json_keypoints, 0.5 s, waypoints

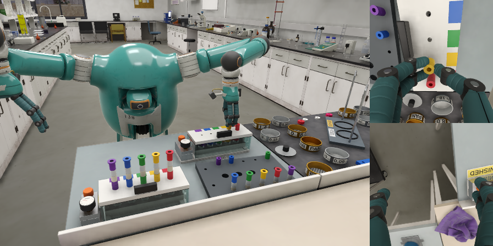R 553 -316 237, 1 0 -100, 0 100 0, 126, tips 0 -75 146, 12 74 147, -12 74 147. L 360 351 125, 5 3 -100, -100 -7 -6, 5, tips 0 11 145, 12 -11 146, -12 -11 147. Camera 1217 45 527, -90 14 -41, 15 99 1
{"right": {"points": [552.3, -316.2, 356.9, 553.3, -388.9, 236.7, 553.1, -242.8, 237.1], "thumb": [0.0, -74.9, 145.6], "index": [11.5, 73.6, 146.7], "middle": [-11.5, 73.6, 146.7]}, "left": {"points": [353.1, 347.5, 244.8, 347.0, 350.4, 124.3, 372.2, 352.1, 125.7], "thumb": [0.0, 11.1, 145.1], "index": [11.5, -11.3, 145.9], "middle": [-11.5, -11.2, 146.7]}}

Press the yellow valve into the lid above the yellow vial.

{"right": {"points": [552.3, -316.0, 357.0, 553.2, -388.7, 236.8, 553.1, -242.6, 237.2]}, "left": {"points": [353.2, 347.5, 241.4, 349.8, 350.4, 121.1, 369.7, 351.8, 122.2], "thumb": [0.0, -0.9, 140.1], "index": [11.5, -2.3, 142.9], "middle": [-11.5, -1.2, 141.7]}}
